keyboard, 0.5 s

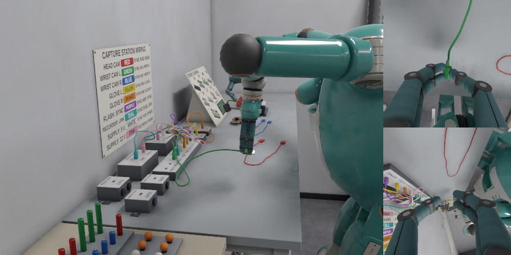R 184 271 1596, -7 67 -74, 92 -25 -30, 23, tips 0 -21 145, 12 19 147, -12 19 147. L 155 353 1172, -10 100 0, 21 2 98, 5, tips 0 12 144, 12 -11 146, -12 -11 147. Base. Camera 1275, -1 24 97, 100 3 0

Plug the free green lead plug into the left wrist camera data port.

R> x1 L> d60 f60 w18 i1 q5 l1 x5
